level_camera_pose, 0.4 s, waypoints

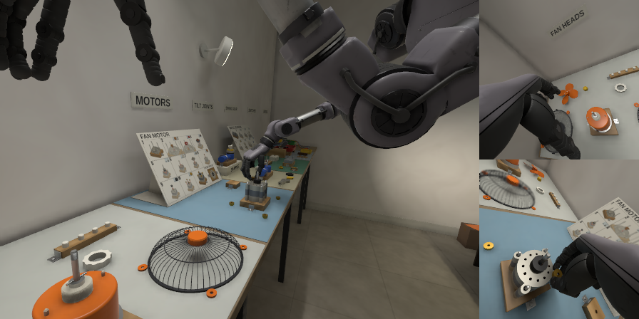R 69 255 909, 1 100 0, -94 1 -33, 12, tips 15 34 124, 22 61 125, 5 62 125, -11 40 60, -27 37 55. L -144 -34 236, 0 100 0, 100 0 4, 96, tips 15 12 123, 26 -105 124, 5 -106 125, -16 -106 122, -40 -102 103. Base. Camera 360, 1 20 98, 100 -5 0
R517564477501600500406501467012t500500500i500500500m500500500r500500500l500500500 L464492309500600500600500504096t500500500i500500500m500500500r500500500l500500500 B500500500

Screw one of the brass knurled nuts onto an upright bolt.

R517564477500600500405500531000t502512496i499493498m500495498r500501496l500501497
